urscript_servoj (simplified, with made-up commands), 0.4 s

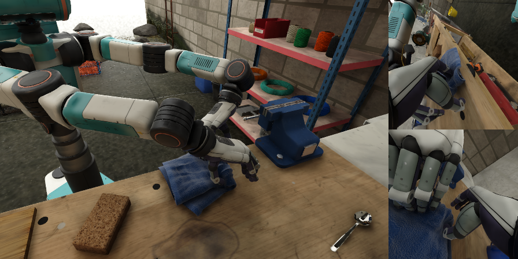R joints 98 -4 -78 14 102 -48 -45, 816 24 188, 25 4 -97, 61 77 19, 52, tips 15 14 120, 21 80 123, 4 81 123, -13 81 120, -28 82 106. L joints 98 10 -83 18 128 -86 -122, 733 82 185, 38 -24 -89, 51 86 -1, 67, tips 15 -7 122, 21 -89 123, 4 -88 123, -13 -89 119, -28 -89 104. Torso joints 275. Camera 915 -317 566, -44 69 -58, 84 55 2
right: servoj([1.7031, -0.0680, -1.3649, 0.2491, 1.7763, -0.8392, -0.7824])
right: rq_move(114)
right: set_thumb([0.015, 0.014, 0.120])
right: set_index([0.021, 0.080, 0.123])
right: set_middle([0.004, 0.081, 0.123])
right: set_ring([-0.013, 0.081, 0.120])
right: set_little([-0.028, 0.082, 0.106])
left: servoj([1.7190, 0.1716, -1.4515, 0.3105, 2.2376, -1.5044, -2.1340])
left: rq_move(72)
left: set_thumb([0.015, -0.007, 0.122])
left: set_index([0.021, -0.089, 0.123])
left: set_middle([0.004, -0.088, 0.123])
left: set_ring([-0.013, -0.089, 0.119])
left: set_little([-0.028, -0.089, 0.104])
set_torso([0.275])

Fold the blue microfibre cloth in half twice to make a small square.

right: servoj([1.7060, -0.0415, -1.3709, 0.3002, 1.7628, -0.8388, -0.7479])
right: rq_move(113)
right: set_thumb([0.016, 0.013, 0.119])
right: set_middle([0.004, 0.080, 0.123])
right: set_little([-0.028, 0.082, 0.107])
left: servoj([1.7258, 0.1909, -1.4483, 0.3522, 2.2325, -1.4981, -2.1112])
left: set_index([0.022, -0.089, 0.123])
left: set_middle([0.004, -0.089, 0.122])
